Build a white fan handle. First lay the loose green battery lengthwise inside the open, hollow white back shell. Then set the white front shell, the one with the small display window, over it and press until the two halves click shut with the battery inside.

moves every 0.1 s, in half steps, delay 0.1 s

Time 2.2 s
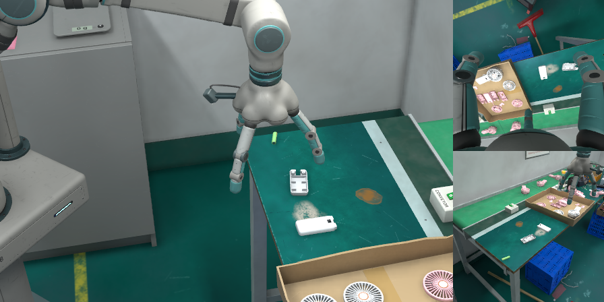C538 R516732544500600500557500582185t500394679i591553679m409553679e410642549

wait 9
R500502504t500501500i499500500m501500500
R502510522500504500500t500512500i490494500m510494500
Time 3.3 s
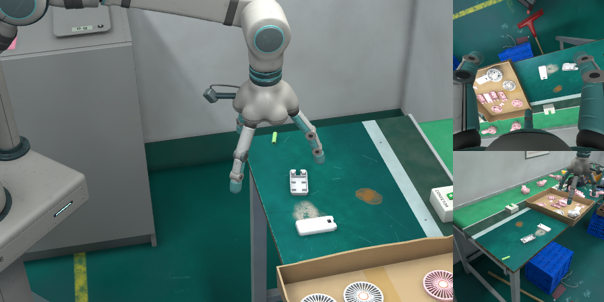C538 R516732544500600500557500582185t500395679i591553679m409553679e411642549

R505520544500508500500
R508530568500514500500t500511499i491495499m509495499
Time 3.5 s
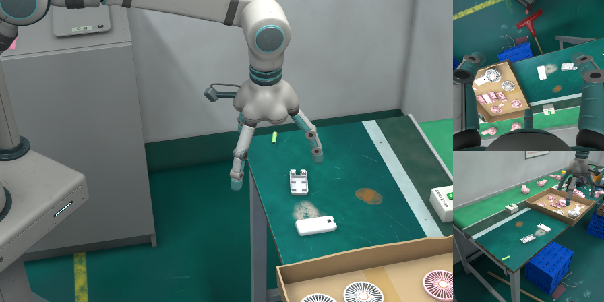C538 R516735549500600500559500581172t500404679i583548680m417548680e411642551

R510538587500518500500t500507499i491495499m509495499
R510542596500522500500t500506500i491495500m510495500
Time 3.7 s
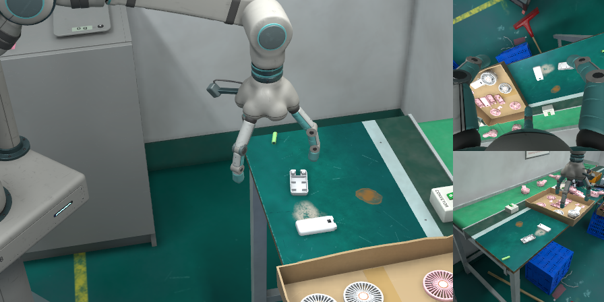C538 R517738556500600500563500577166t500408679i580546679m420546679e412643552

R510544599502526499500t500506500i490494500m510494500
R510544599502530499500t500506500i489494500m511494500
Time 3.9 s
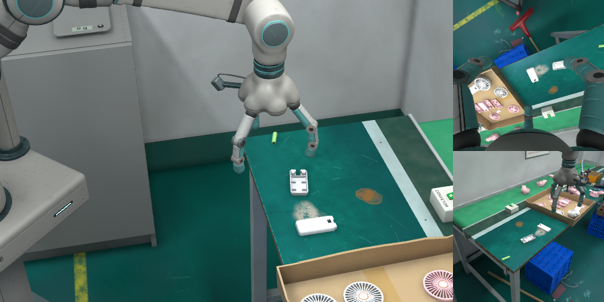C538 R518742567499600499570501571153t500412679i574543679m426543679e414646557

R510542596502530499500t500507500i490494500m510494500
R509542594502530499500t500507500i490494500m510494500
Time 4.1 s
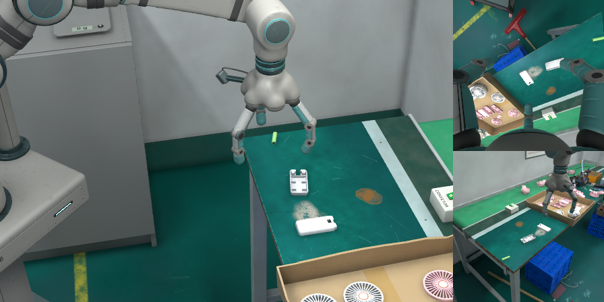C538 R520748580500600500580501560138t500417679i566538679m434538679e418650563

R509542594502532499500t500508500i490494500m510494500
R509542594502534499500t500509500i490494500m510494500
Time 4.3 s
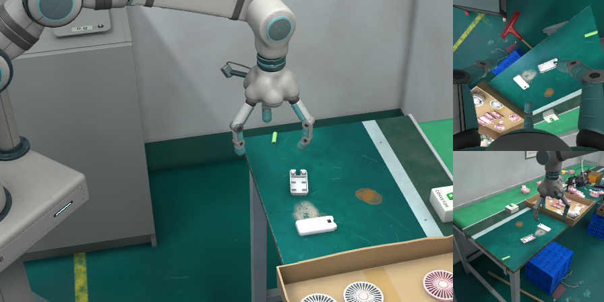C538 R521753591500600500587501550126t500421679i560535679m440535679e421654568

R511542593502534499500t500509500i490494500m510494500
R512540591502532499500t500509500i490494500m510494500
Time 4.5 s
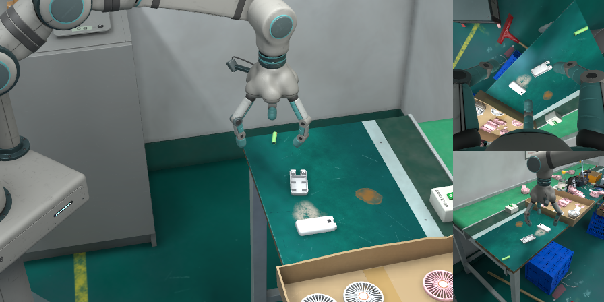C538 R522758601500600500593500538113t500427679i555531679m446531679e423659573

R510540587502530499500t500509500i490494500m510494500
R508534581502528499500t500511500i490494500m510494500
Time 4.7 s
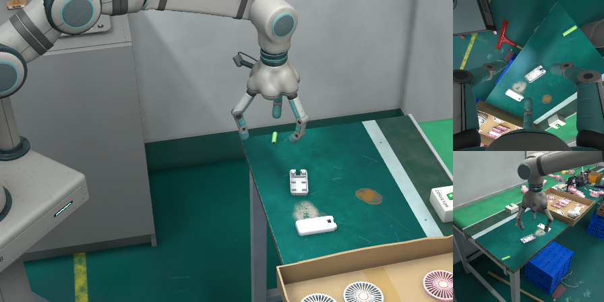C538 R523762611500600500596500527100t500433679i549528679m452528679e426664578

R507532575502524499500t500512500i490494497m510494497
R508530568502522499500t500512500i489494492m510494492
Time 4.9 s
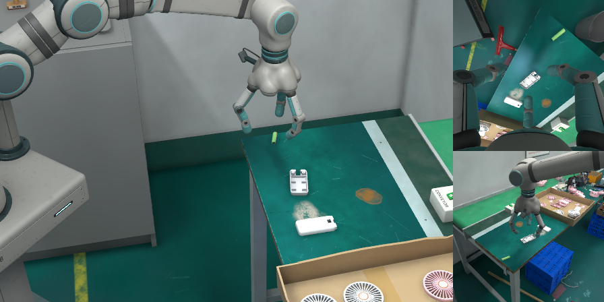C538 R524766620500600500599500517086t500440679i543525678m458525678e427669582

R506528561502520499500t500512500i490494489m510494489
R507524554502516499500t500512498i488493485m511493485
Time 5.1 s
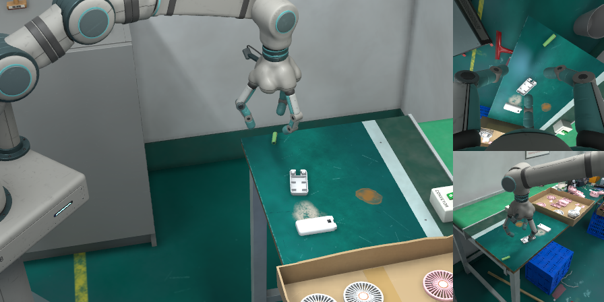C538 R525769626500600500600500509070t500447679i535520672m465520672e429675586

R505524551502514499500t500512492i490494489m510494489
R505524544500512500500t500511488i492495493m509495493
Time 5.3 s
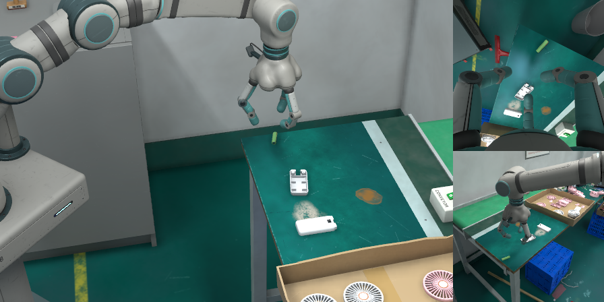C538 R526772632500600500600500503054t500455676i528516663m471516663e430680589

R506522541500510500500t500512486i498499498m502499498
R504522535502510499500t500512489i497499499m503499499
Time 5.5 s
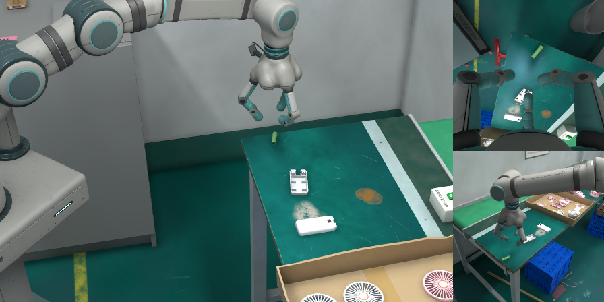C538 R526774637500600499600500499044t500463667i525514661m475514661e431685592

R504522530502508499500t500510494i498499500
R503520528502506499500t500505500i492495495m508495495
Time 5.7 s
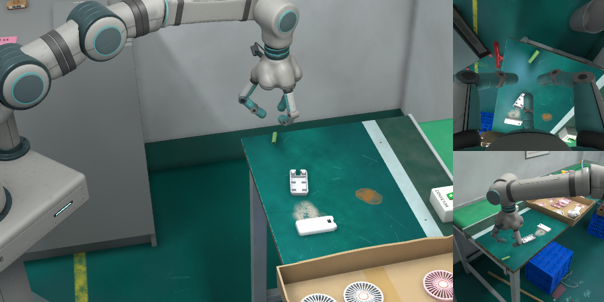C538 R527777640500600500600500496038t500470661i524514661m476514661e432689594

R501522525500506500500t500494504i499499500m501499500
R502520520500506500500t500498499
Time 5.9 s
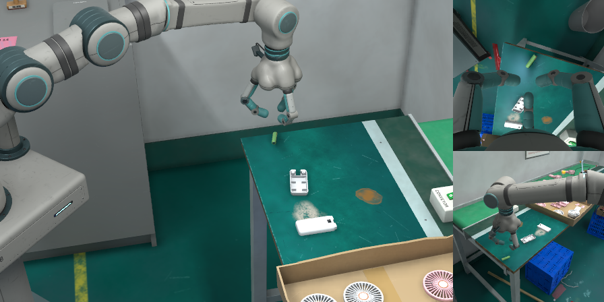C538 R527779643500600500600500493032t500470663i520512658m480512658e432693595

R502520515500506500500t500504496i501501501m499501501
R502520511t500505497i502501501m498501501
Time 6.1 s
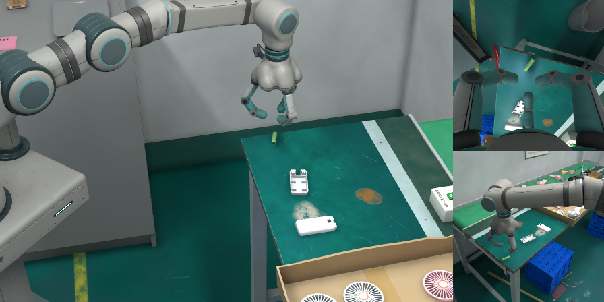C538 R527782645500600500600500491035t500470662i522513660m478513660e433697596

R501520509502504499500
R501518506
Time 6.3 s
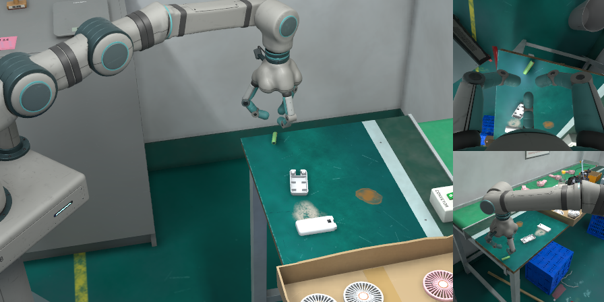C538 R527784646500600500599500490034t500473661i523513660m477513660e433699597

R501516502500502500500
R500516500500502500500
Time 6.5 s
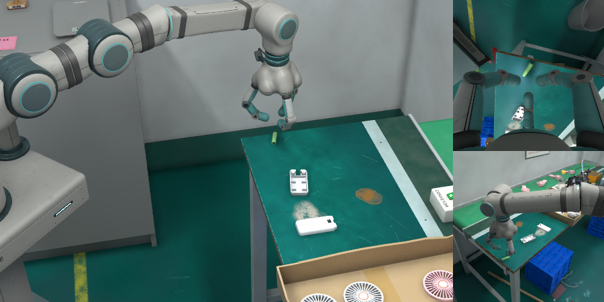C538 R527786646500600500599500489035t500472661i523513660m477513660e433700597

R500514500500502500500
R500512500500502500500
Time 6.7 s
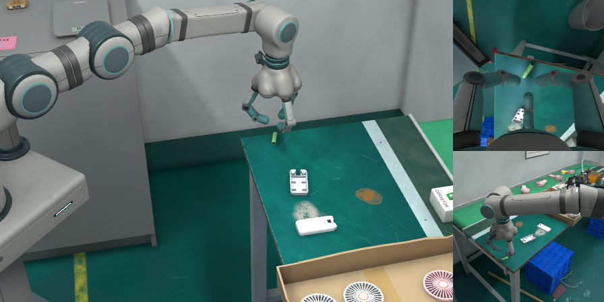C538 R527787646500600500599500488035t500472661i523513660m477513660e433701597

R500512500
hold
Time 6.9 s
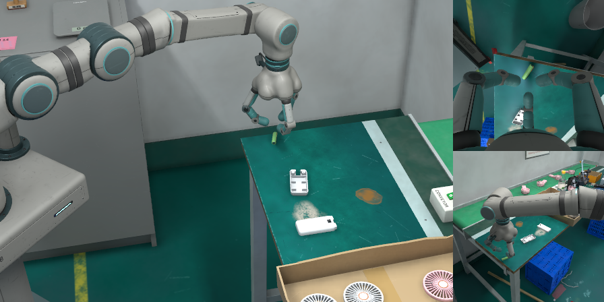C538 R527789646500600500599500487035t500472661i523513660m477513660e433702597

hold
R500500500
hold
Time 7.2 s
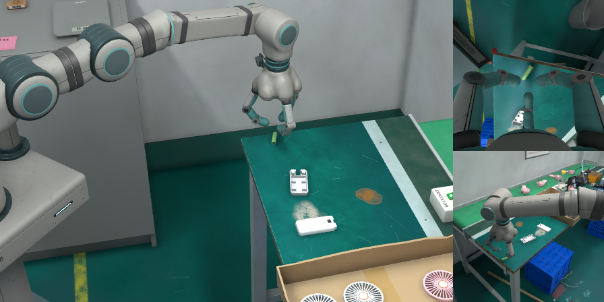C538 R527789646500600500599500487035t500472661i523513660m477513660e433702597

R500504500
R503522501
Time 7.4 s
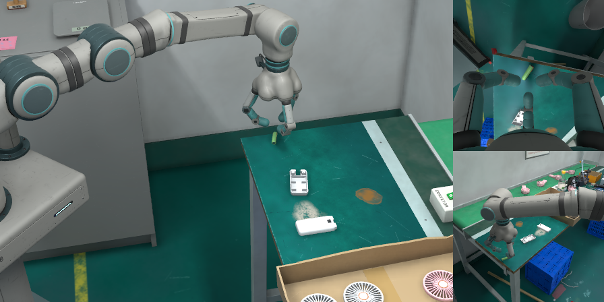C538 R527789646500600500599500487035t500472661i523513660m477513660e434703597

R503544501
R502550499
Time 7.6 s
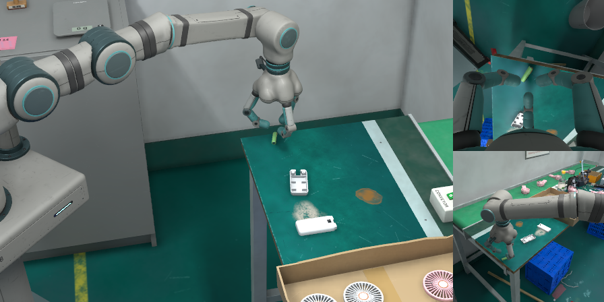C538 R528794646499600500599501487035t500472661i523513661m477513660e434706598

R503538501t500505500i496498500m504498500
R502528499
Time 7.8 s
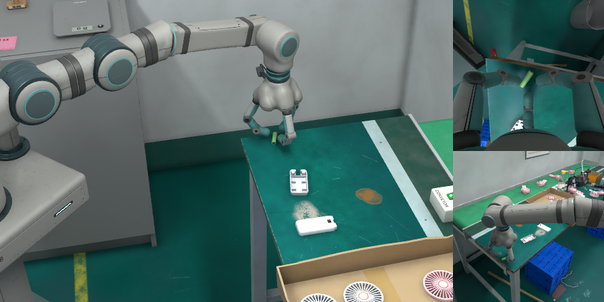C538 R528799646500600500599500487034t500473661i523513661m477513661e434710598

R500522500t500505500i496498500
R500512500t500504500i496498500m504498500
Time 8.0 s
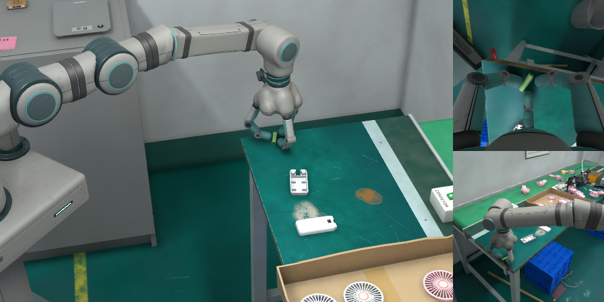C538 R528801646500600500599500487027t500477661i520511660m480512660e434712598

Rt500504500i496498500m504498500
Rt500504500
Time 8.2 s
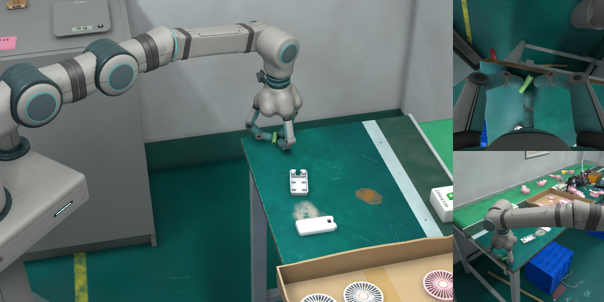C538 R528801646500600500599500487023t500479660i518511660m481511660e434712598

Rt500504500i496498500m504498500
Rt500499501i496498501m504498501
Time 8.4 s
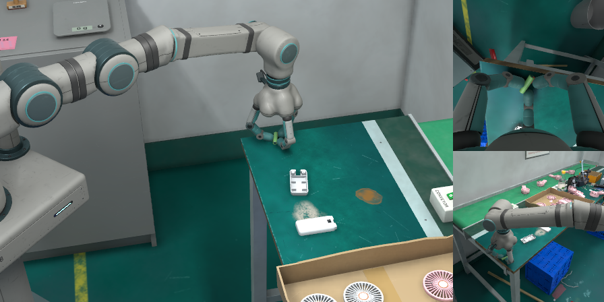C538 R528801646500600500599500487019t500481660i516510660m483510660e434711598

Rm499500501
Rt500498500i496497500
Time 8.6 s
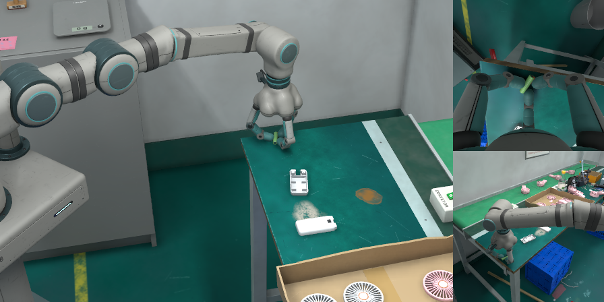C538 R528801646500600500599500487016t500481661i514509661m485509661e434711598

Ri498499500
Rt500502499i499499498m504498498
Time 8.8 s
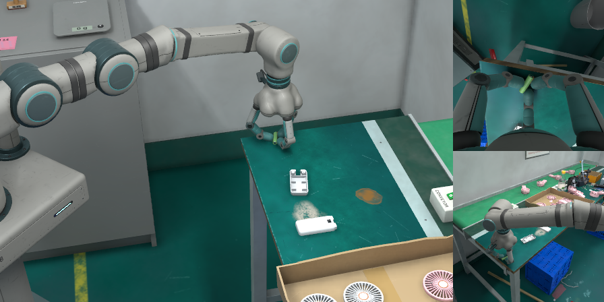C538 R528801646500600500599500487016t500480661i513508661m484509661e434711598

Rt500504498i498498498m506497497
hold
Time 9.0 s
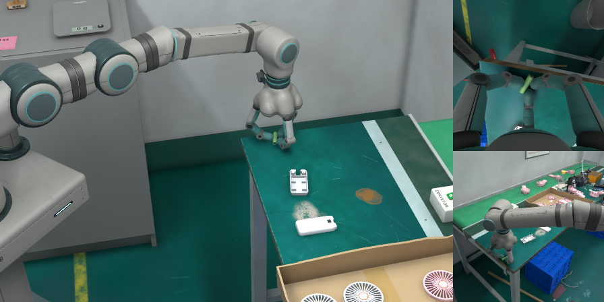C538 R528801646500600500599500487013t500481660i512508660m487509660e434711598

Rm502497499
R500500500
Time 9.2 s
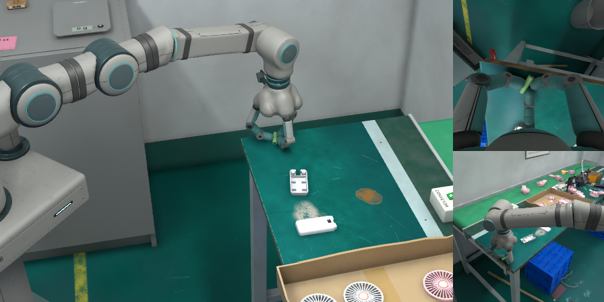C538 R528801646500600500599500487011t500481660i511507660m489508659e434712598

R500484500
R500464496
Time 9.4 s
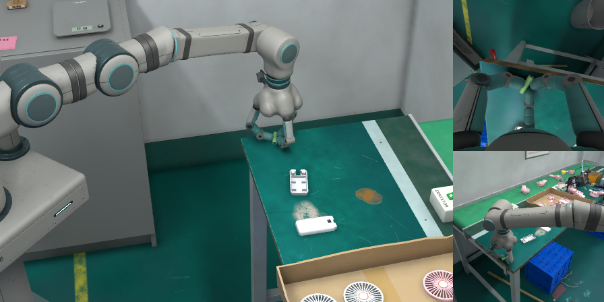C538 R528800646500600500599500487012t500481660i511507660m488508659e434711598

R505438481
R509430460500498500500
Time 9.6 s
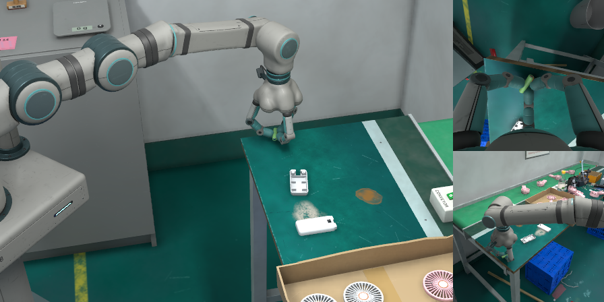C538 R528794645500600500599500487012t500481660i511507660m488508659e434705597

R518446431500496500500
R524472407500494500500
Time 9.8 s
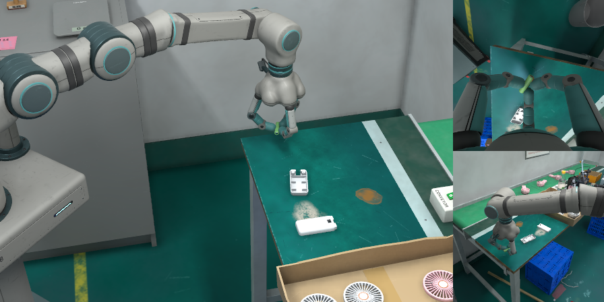C538 R530788638500600500599500489012t500481660i511507660m488508659e435696593

R526488394498494501500
R527488396498494501500
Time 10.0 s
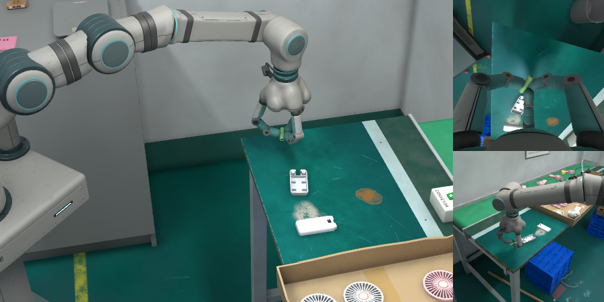C538 R533786626500600500600500491012t500481660i511507660m488508659e436691588

R527492400500494500500
R524492407500496500500
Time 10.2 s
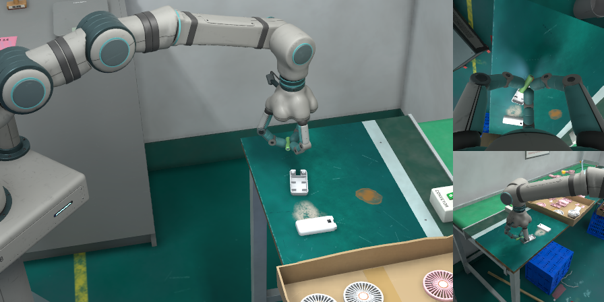C538 R536785615500600501600500494012t500481660i511507660m488508659e437687583

R519498419
R517500434497498499500
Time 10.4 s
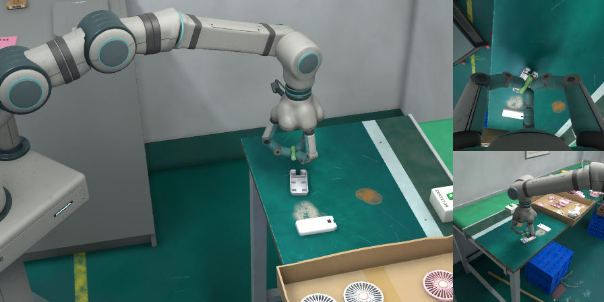C538 R538785607500600501600500495012t500481660i511507660m488508659e438686580

R512504453t500504497i500497499m500498499
R508510470500498500500
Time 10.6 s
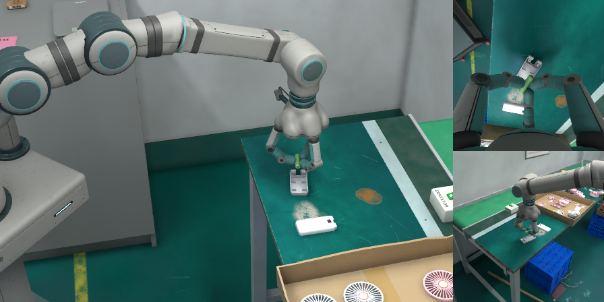C538 R539785601500600500600500495012t500481660i511507660m488508659e439685577

R504512486
R501510497
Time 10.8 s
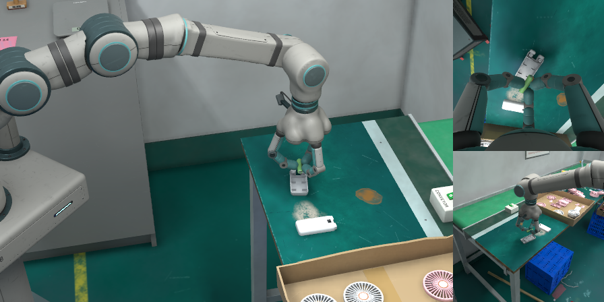C538 R540787598500600500600500496011t500481660i511507660m488508659e440686575

R500504500
hold
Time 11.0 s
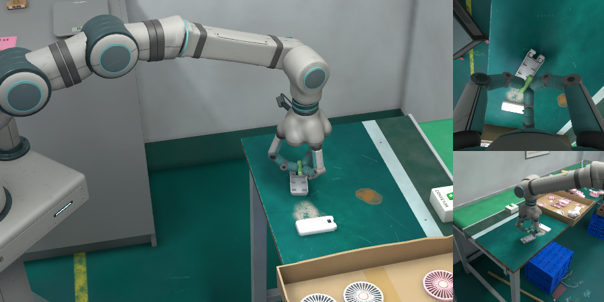C538 R540788598500600500600500496011t500481660i511507660m488508659e440686576

hold
Rt500503498m499497500
R500504500
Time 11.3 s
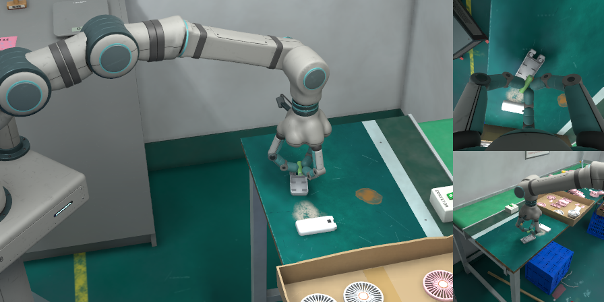C538 R540788598500600500600500496011t500481660i511507660m488508659e440686576

R498520501500502500500
R498538501500504500500
